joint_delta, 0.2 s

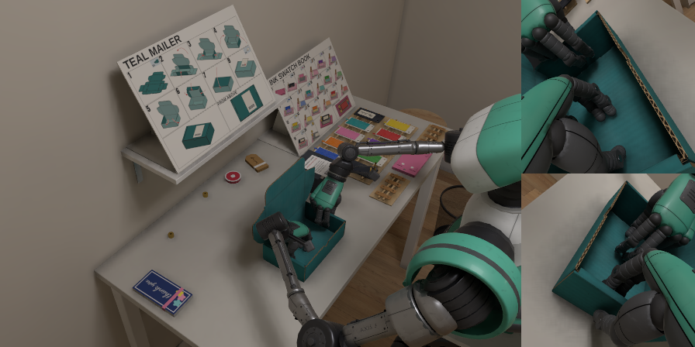R joints 57 43 -61 92 92 -65 -56, 474 -97 32, 2 2 -100, -1 100 2, 6, tips 16 36 123, 24 57 124, 6 57 123, -10 43 53, -22 42 51. L joints 45 28 -45 87 75 -76 -54, 482 50 17, 1 -1 -100, 0 100 -1, 38, tips 15 -25 123, 23 -77 125, 6 -79 125, -10 -41 61, -22 -40 55. Torso joints 255. Base. Camera -13 855 1112, 47 -60 -64, -80 -60 -1

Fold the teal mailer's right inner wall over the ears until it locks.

R486500512484529503478502t500500500i500501500m500503500r500500501l500500500 L497498494487495502491558t500538499i500473499m500473500r500501504l500500501 T499 B500500500
